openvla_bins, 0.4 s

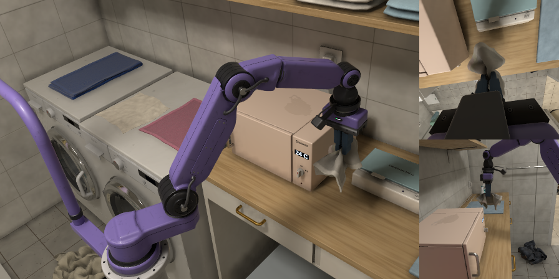R 343 20 1050, 18 76 63, 70 35 -62, 9. Camera 1759, -12 -80 -59

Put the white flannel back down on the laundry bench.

152 197 152 119 123 137 15
